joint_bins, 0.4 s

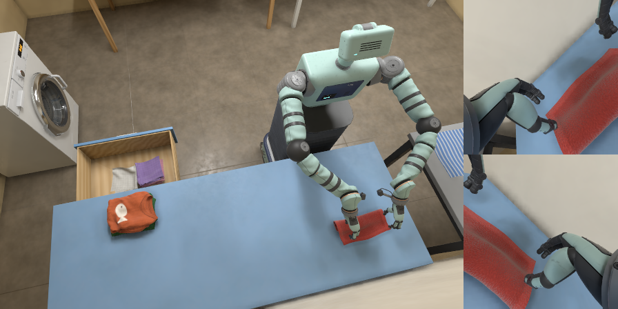R joints 90 34 -94 65 70 -51 87, 681 -88 875, 8 7 -99, 100 0 8, 45, tips 13 11 104, 18 68 106, 4 68 105. L joints 82 35 -79 66 65 -58 82, 680 100 874, 7 -7 -100, -100 0 -7, 45, tips 12 -10 105, 18 -68 105, 3 -68 105. Torso joints 238. Base. Camera 794 -662 2147, -42 9 -90, 21 98 0

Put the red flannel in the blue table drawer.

129 134 128 142 124 123 138 143 128 128 128 128 128 128 128 128 128 127 134 128 142 124 122 138 143 128 128 128 128 128 128 128 128 128 128 128 128 128
